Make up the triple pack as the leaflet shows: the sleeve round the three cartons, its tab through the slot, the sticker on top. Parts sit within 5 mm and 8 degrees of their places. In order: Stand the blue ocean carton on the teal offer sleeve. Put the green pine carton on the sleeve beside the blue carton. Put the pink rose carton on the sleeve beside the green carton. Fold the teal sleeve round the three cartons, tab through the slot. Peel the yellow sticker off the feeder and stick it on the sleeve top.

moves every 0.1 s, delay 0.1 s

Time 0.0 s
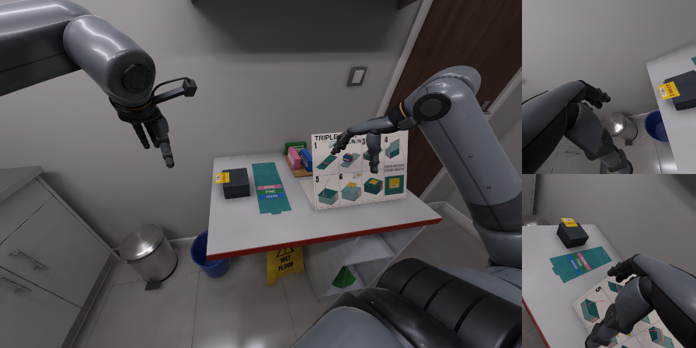C537 R564563352500600499446501584096t517487622i529606624m506607625r482607621e610575275 L439549342500600500554500416096t517513622i529394623m506393625r482393621e399516251 E467538

hold
R500498500 L500498500
R500493500e500493500 L500493500e500493500
R500485500e500485499 L500485500e500485500
R500479499e500479500 L500479499e500479500
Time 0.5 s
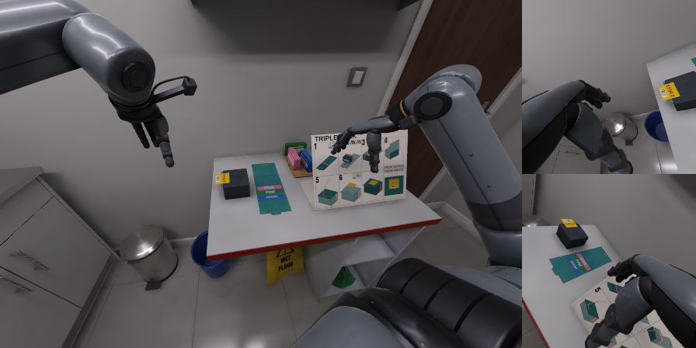C537 R565562352500600499446501584096t517487622i529606624m506607625r482607621e610575275 L439549342500600500554500416096t517513622i529394623m506393625r482393621e399517251 E467538

R500475499e500477502 L500475499e501478500
R500475500e500478503 L500475500e501478500
R500478500e500479501 L500478500e500479500
R500479500e500479500 L500479500e500479500
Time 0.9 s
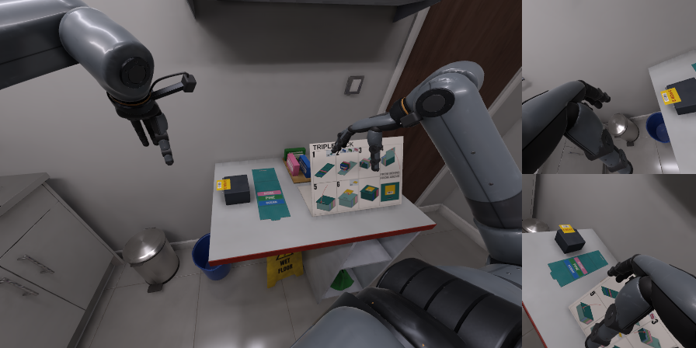C537 R565561352500600499446501584096t517487622i529606624m506607625r482607621e610575276 L439547343500600500554500416096t517513622i529394623m506393625r482393621e399516251 E467538

R500479500e500479500 L499479500e500479500
R499479500e500479500 L500479500e500480500
R499480499e500480499 L500481499e500480500
R500480499e500480499 L500481500e500480500
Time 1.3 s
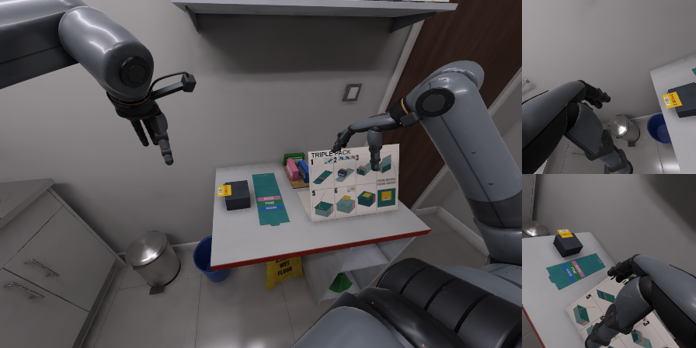C537 R564561352500600499446501584096t517487622i529606624m506607625r482607621e610575276 L439547343500600500554500416096t517513622i529394623m506393625r482393621e399516251 E467538

R500480500e500480500 L500480500e500480500
R500480500e500480500 L500479500e500480500
R500482500e500481499 L500481500e499480500
R500487500e500484496 L500487500e498482500
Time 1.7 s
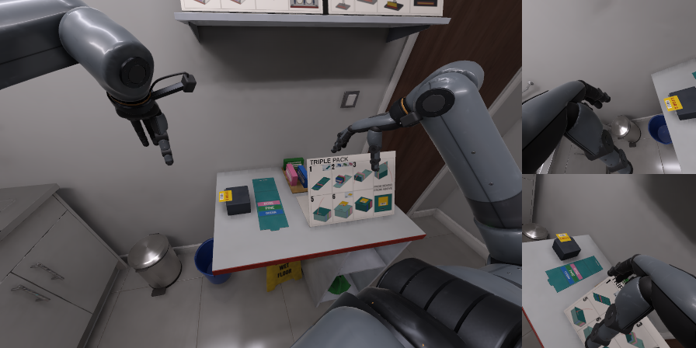C537 R564561352500600499446501584096t517487622i529606624m506607625r482607621e610575276 L439547342500600500554500416096t517513622i529394623m506393625r482393621e399516251 E467538

R500493500 L500494499
hold
R500500500
hold
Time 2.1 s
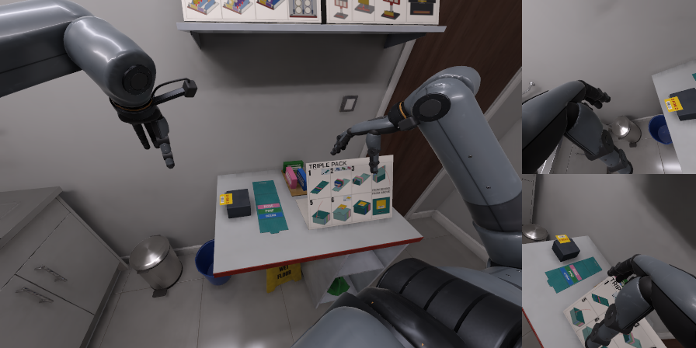C537 R564563352500600499446501584096t517487622i529606624m506607625r482607621e610574275 L439549342500600500554500416096t517513622i529394623m506393625r482393621e399516251 E467538

hold
hold
B500500497
B500500489
B500500479
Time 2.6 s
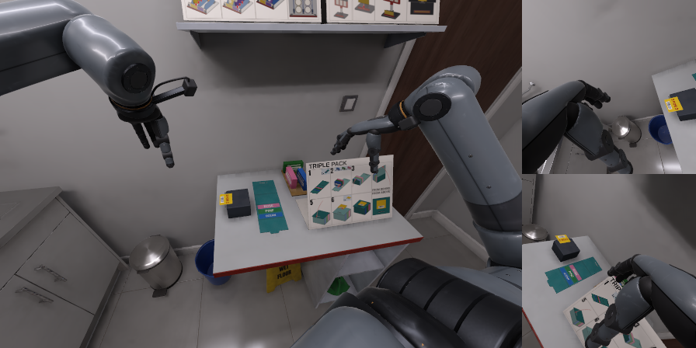C537 R564562352500600499446501584096t517487622i529606623m506607625r482607621e610574275 L439549342500600500554500416096t517513622i529394623m506393625r482393621e399516251 E467538

L501500501 B500500469
R502500500 B500500461
R503500499 B500500454
L502499500 B500500447
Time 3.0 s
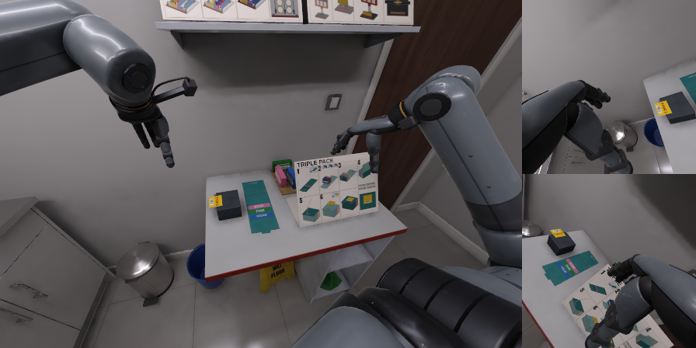C537 R565562352501600499446501584096t517487622i529606623m506607625r482607621e611575273 L439549343500600500554500416096t517513622i529394623m506393625r482393621e400516253 E467538

B500500440
B500500434
B500500429
L501500500 B500500425
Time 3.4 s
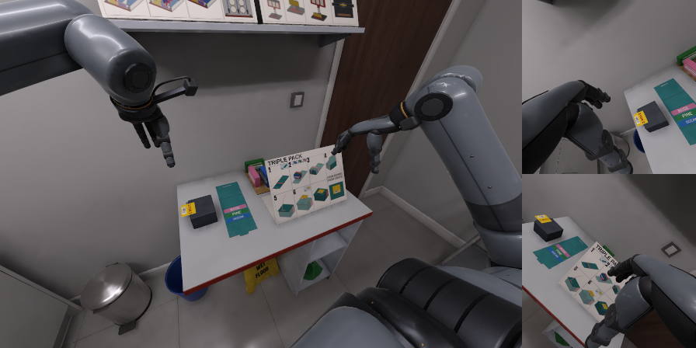C537 R565562352501600499446501584096t517487622i529606623m506607625r482607621e610575275 L439549343500600500554500416096t517513622i529394623m506393625r482393621e399516251 E467538

B500500421
B500500418
R501499499 B500500416
B500500417
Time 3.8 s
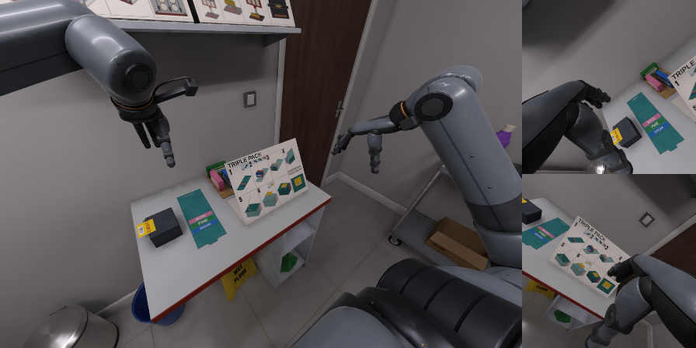C537 R565562352500600499446501584096t517487622i529606623m506607625r482607621e610575275 L439549343500600500554500416096t517513622i529394623m506393625r482393621e399516251 E467538

B500500418
B500500420
B500500422
B500500425
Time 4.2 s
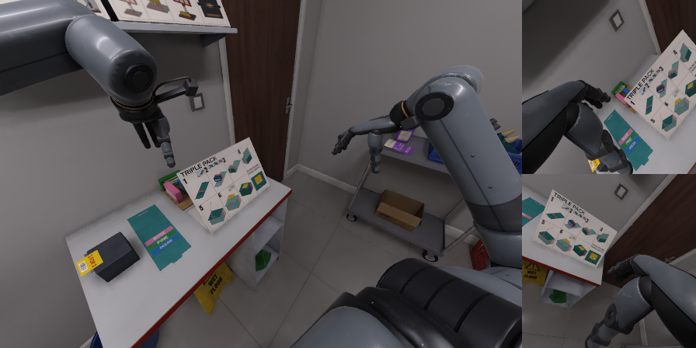C537 R565562352500600499446501584096t517487622i529606623m506607625r482607621e610575275 L439549343500600500554500416096t517513622i529394623m506393625r482393621e399516251 E467538

B500500430
B500500437
R499500500 B500500444
B500500451
